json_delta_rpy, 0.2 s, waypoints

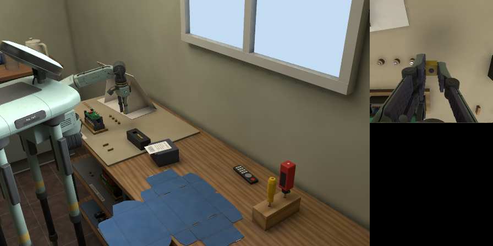R 668 98 116, 2 0 -100, -31 -95 -1, 17. Base. Camera -576 -1372 980, 69 57 -45, 62 -78 -3

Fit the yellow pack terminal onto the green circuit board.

{"arm": {"position": {"x": -44.8, "y": 33.4, "z": 11.0}, "rotation": {"roll": 0.3, "pitch": 0.7, "yaw": 0.5}, "grip": 0.08}, "base": {"forward": -0.2, "left": 0.2, "turn_left": 0.0}}
